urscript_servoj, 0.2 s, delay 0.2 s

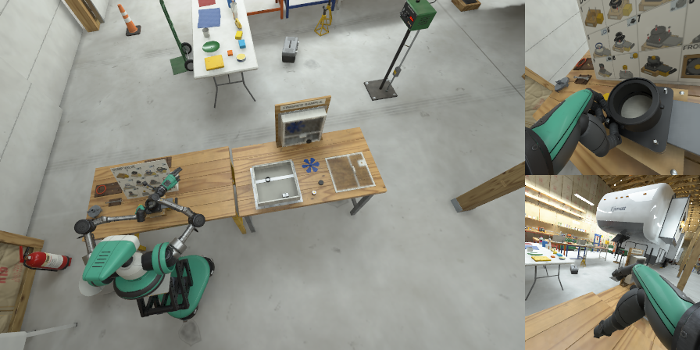R joints 88 42 -32 112 6 -111 71, 595 -324 341, 66 -18 -73, 38 -76 53, 96, tips 15 -12 123, 23 106 124, 7 106 125, -10 40 66, -21 39 60. L joints 128 15 -103 110 76 -100 139, 486 -6 69, 14 -9 -99, -71 -70 -4, 5, tips 18 -33 106, 18 -62 108, 6 -43 74, -10 -40 66, -21 -40 59. Torso joints 155. Base. Camera -237 -887 1757, 45 -2 -89, -17 -98 -7
servoj([1.5416, 0.7393, -0.5550, 1.9560, 0.1133, -1.9415, 1.2306]) # right
rq_move(0) # right
set_thumb([0.015, -0.012, 0.123]) # right
set_index([0.023, 0.106, 0.124]) # right
set_middle([0.007, 0.106, 0.125]) # right
set_ring([-0.010, 0.040, 0.066]) # right
set_little([-0.021, 0.039, 0.060]) # right
servoj([2.2273, 0.2662, -1.7995, 1.9269, 1.3324, -1.7397, 2.4289]) # left
rq_move(242) # left
set_thumb([0.018, -0.033, 0.106]) # left
set_index([0.018, -0.062, 0.108]) # left
set_middle([0.006, -0.043, 0.074]) # left
set_ring([-0.010, -0.040, 0.066]) # left
set_little([-0.021, -0.040, 0.059]) # left
set_torso([0.155])
set_base([0.000, 0.000, 0.0000])

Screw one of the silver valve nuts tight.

servoj([1.5460, 0.7377, -0.5549, 1.9550, 0.1133, -1.9434, 1.2286]) # right
set_index([0.023, 0.106, 0.125]) # right
set_middle([0.006, 0.106, 0.125]) # right
set_little([-0.021, 0.039, 0.059]) # right
servoj([2.2398, 0.3059, -1.8143, 1.9415, 1.3257, -1.7230, 2.4058]) # left
rq_move(243) # left
set_index([0.018, -0.061, 0.107]) # left
set_ring([-0.010, -0.041, 0.066]) # left
set_little([-0.021, -0.039, 0.060]) # left
set_base([0.000, 0.000, -0.0002])
